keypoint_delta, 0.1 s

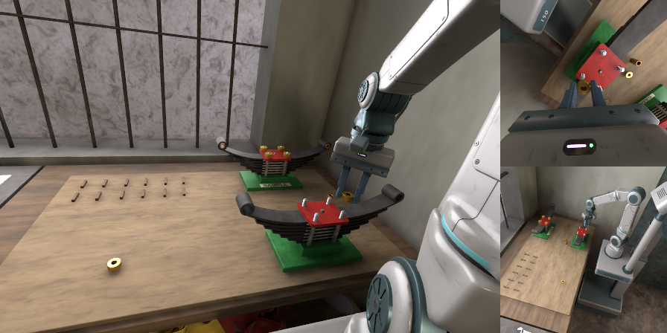R 254 269 458, 0 100 1, -86 -1 52, 26. Base. Camera 462, 5 44 90, 99 -11 0

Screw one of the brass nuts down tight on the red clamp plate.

R501519499495500503507500493 B500500500
